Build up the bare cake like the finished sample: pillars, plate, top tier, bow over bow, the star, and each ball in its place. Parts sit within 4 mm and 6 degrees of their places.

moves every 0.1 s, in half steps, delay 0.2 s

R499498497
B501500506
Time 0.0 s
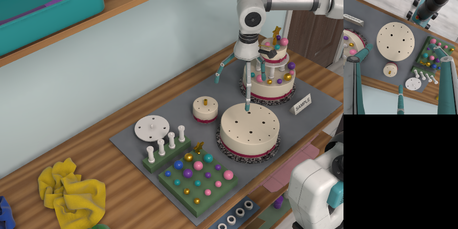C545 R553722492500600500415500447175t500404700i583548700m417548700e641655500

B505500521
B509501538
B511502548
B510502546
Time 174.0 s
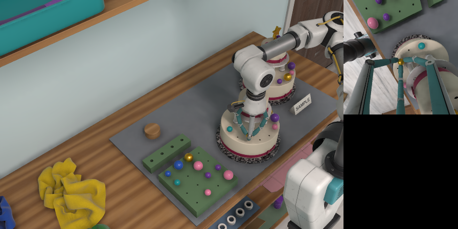C545 R560760471502600506523494597016t500486699i513508699m487507700e629685519

Rt500499500i501500500m499500500
Rt500498500i501501500m499500500
R499500497t500498500i501501500m498501500
Rt500498500i502501500m498501500
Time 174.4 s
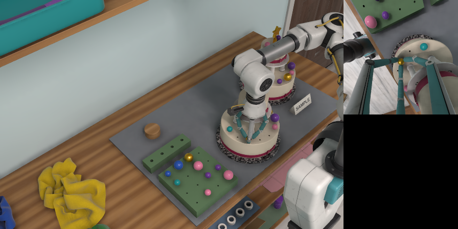C545 R560762471501600506523494597019t500485699i514508700m486508700e629685519

Rt500497500i502501500m497502500
hold
hold
hold
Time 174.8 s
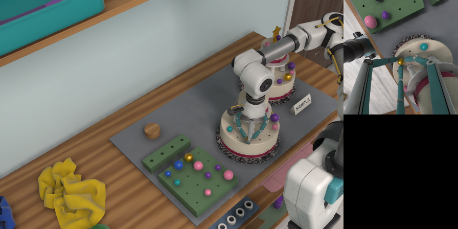C545 R560762471501600506523494597025t500481699i516510700m483510700e629685519

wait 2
R499486497
R499474497
R495464492
R492464486500502500500t500499500i501501500
R482474468500508500500
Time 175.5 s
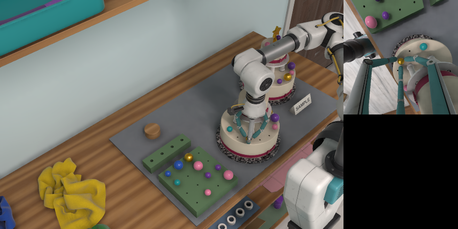C545 R560760471501600506522494597026t500481699i516510700m483510700e629684519

R469486451500514500500t500498500i502501500m498501500
R454502430500524500500t500497500i503501500m497501500
R442512415500534500500t500498500i502501500e389484486
R435524404500542500500t500496500i504502500m496502499e370484474
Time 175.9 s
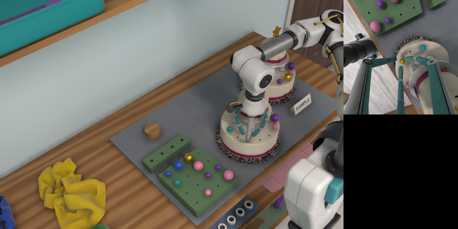C545 R557757467502600506527494596029t500479700i518511700m482510700e621681518

R432530400502548501500t500498500i502501500m498501500
R435534404502546501500t500496500i503502500m497502500
R443534413500540500500
R455532432500528500500
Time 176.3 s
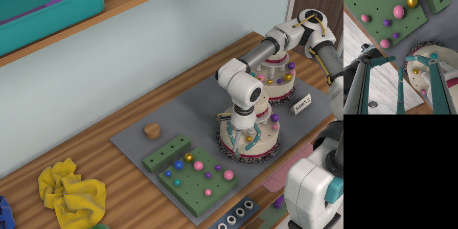C545 R546760452503600506548493587036t500476700i521512700m478512700e598679514

R469530451500518500500
R483520471
hold
hold
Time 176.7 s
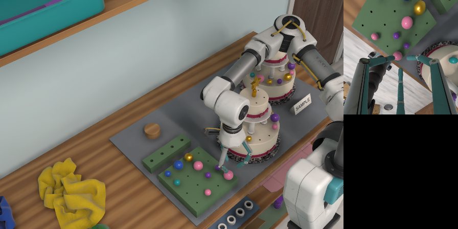C545 R539766442505600506561492579040t500473700i523513700m477513700e586680509

R499500497
hold
hold
hold
Re507494500
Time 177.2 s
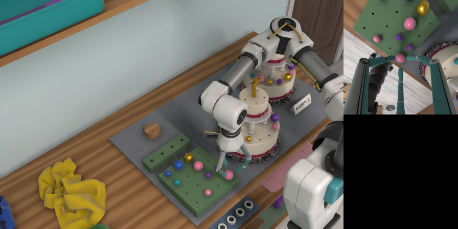C545 R539767441504600506562493578040t500473700i523513700m477513700e585681509

Re506470494
Re508440486
Re507422476
Re510414473
Re510414469
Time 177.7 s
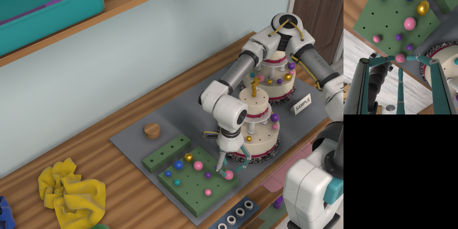C545 R539767441504600506562493578040t500473700i523513700m477513700e585673507

Re509426470
hold
hold
hold
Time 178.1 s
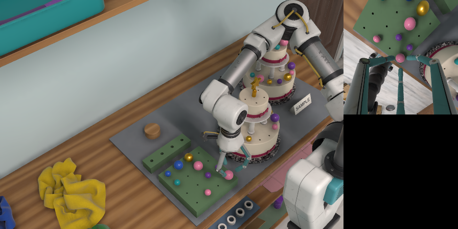C545 R539767441504600506562493578040t500473700i523513700m477513700e586661502

hold
R501510498
R501520498
R501532498
R501536498
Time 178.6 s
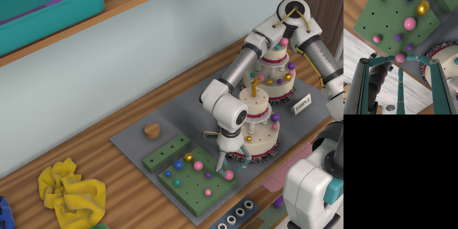C545 R539767441504600506562493578040t500473700i523513700m477513700e586661501

R499534497
R500528496
hold
hold
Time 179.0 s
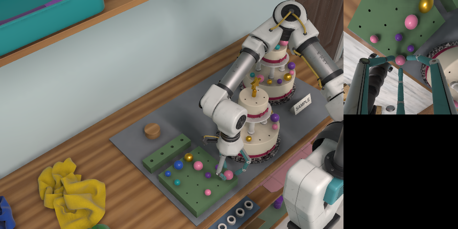C545 R539773441505600505562493578040t500473700i523513700m477513700e583664502

hold
Rt500503500i497498500m503498500
Rt500505500i495497500m505497500
Rt500505500m505497500
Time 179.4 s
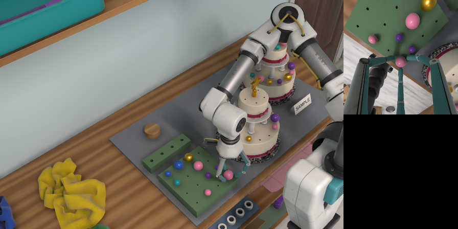C545 R539775441504600506562493578039t500474700i523513700m477513700e583665502

Rt500505500i495497500m505497500
Rt500505500i495497500m505497500
Rt500502500i497498499m504498499
Rt500504498i494496497m506497497
hold
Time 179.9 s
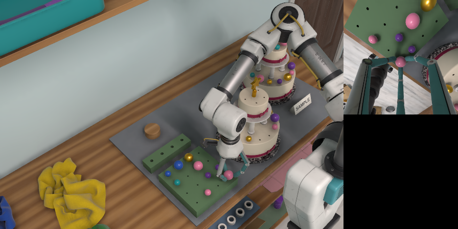C545 R539775441504600506562493578029t500479700i518511700m482510701e583665502

R499500497i494497498
hold
hold
hold
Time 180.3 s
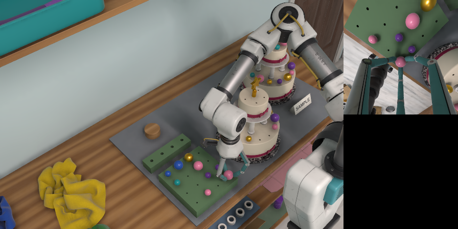C545 R539775441504600506562493578028t500479699i518510699m483510699e583665502

R499488497
R499474497
R499456497e522474499
R501444498
R500438504
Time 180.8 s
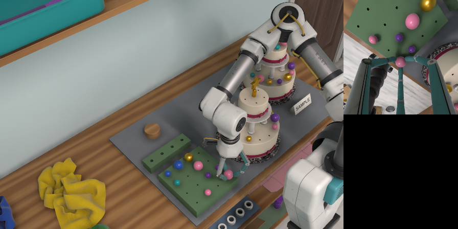C545 R539773441504600506562493578028t500479699i518510699m483510699e584663502

R502440513
R504444535
R507446558
R515446582500500500500
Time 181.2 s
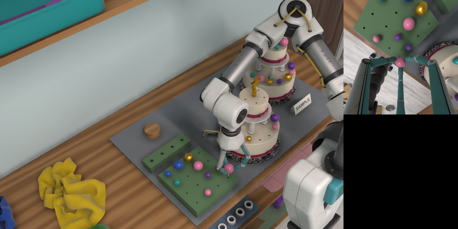C545 R539764443504600506562493578028t500479699i518510699m482510699e590659502

R523446601
R531450610e621508539
R537454612500500500500e623510533
R540464599e609512525
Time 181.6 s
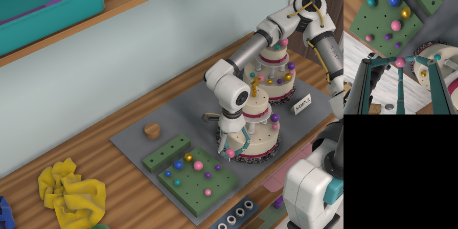C545 R541755456504600505562493578028t500479699i518510699m483510699e606659508

R540472581e596514519
R534486559e572516513
R525496539e552514511
R515502521
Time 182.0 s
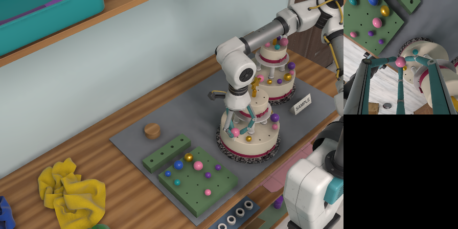C545 R548750472503600505562494578028t500479699i518510699m483510699e622661511

hold
hold
R499498497
hold
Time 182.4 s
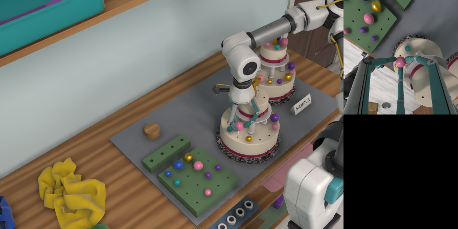C545 R550750476504600505562494578028t500479699i518510699m483510699e625662512

hold
R498506496
R497516498
R497522498
R498520496
R499516497
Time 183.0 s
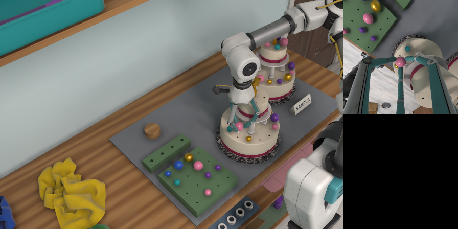C545 R550752476504600505562494578028t500479699i518510699m483510699e624663512

R499512497
R499508497
hold
hold
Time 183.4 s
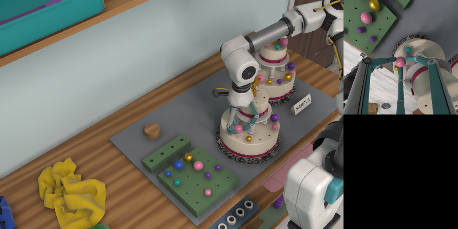C545 R550755476504600505562494578028t500479699i518510699m483510699e623664513

hold
R502512497
R501524498
R501532498
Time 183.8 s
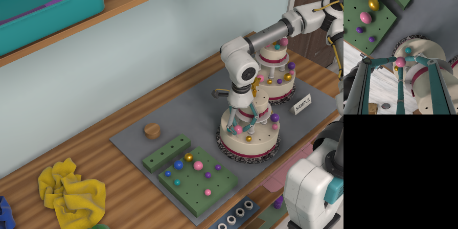C545 R550755476504600505562494578028t500479699i518510699m483510699e623664513

R499530497t500503500i496498499m504497500
R500520496t500501500i499499500m501499500
Rt500499500i501500500m500501500
Ri501501500m499501500
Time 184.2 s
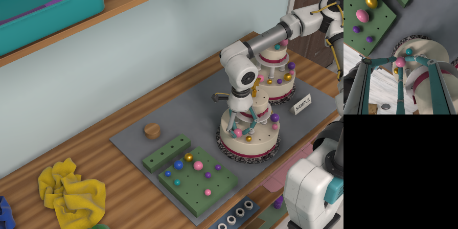C545 R550760476504600505562494578029t500479699i518511699m482510700e622666514

R499500497499500502500t500498500i502501500m498501500
Rt500497500i502501500
Rt500498500i502501500m498501500
Rt500499500i502501500m498501500
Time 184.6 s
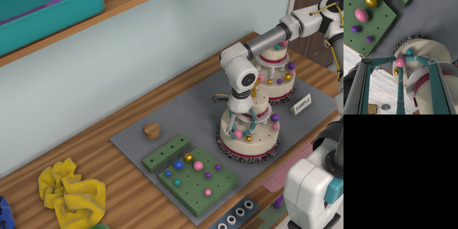C545 R550761476504600505562494578033t500477699i520512700m480511700e622667514

Rt500499500
Rm499501500
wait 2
R499486497
R499472497e510488495
R498460496e508482491
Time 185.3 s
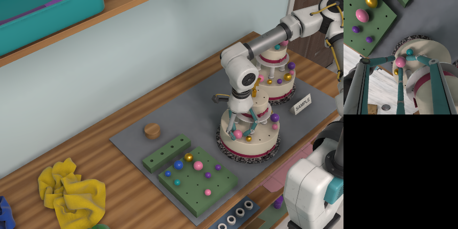C545 R550761476503600504562494578038t500475699i522513700m478512700e623667514

R496458491
R486468480
R476484467i499499499m501499499
R461502448t500504499i494496498m507496498
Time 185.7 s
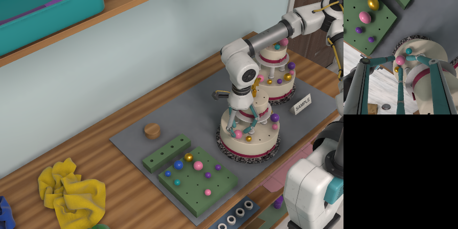C545 R549755476503600505562494578038t500475699i522513700m478513700e623664513

R450516432t500502500i498499500m502499500
R440528419503500499500t500504499i495497499m505497499e394492477
R433538410t500512497i486492496m514492496e382492470
R433542410t500500501i499500500m501500500
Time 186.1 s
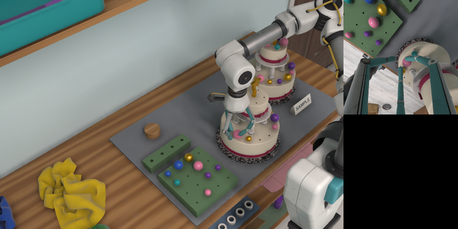C545 R544756468503600505562494578030t500477699i518511699m482510699e611662511

R441542417t500505499i493496498m507496498
R455540435t500495502i508505503m491505503
R471534456
R484522476
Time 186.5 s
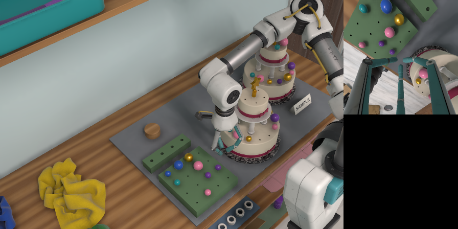C545 R533763455504600506562493578015t500483698i511506697m489506697e592662505

R494512487
Rt500499500
hold
hold
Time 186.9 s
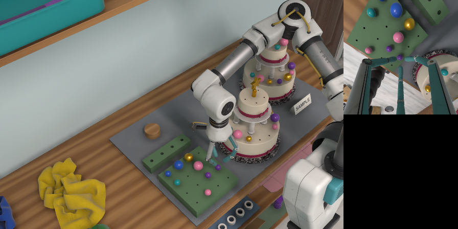C545 R530766451504600506562493578028t500480699i517510699m482510700e588664504

R501512498
R501524498
R502538497
R500542496
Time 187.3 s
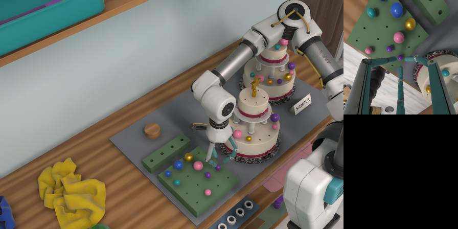C545 R530768451504600506562493578029t500479699i517510699m482510700e588664504

R500540496
R499532497
R499520497
hold
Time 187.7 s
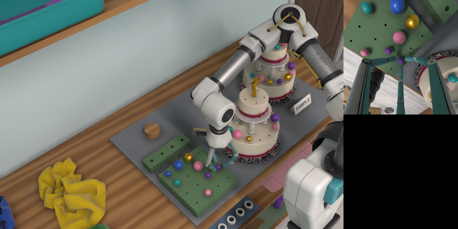C545 R530775451504600506562493578029t500479699i517510699m482510700e585668505

hold
Rt500502500i498499500m503499500
Rt500504500i496498500m504498500
Rt500504500m504497500
Rt500504500i496498500m504497500
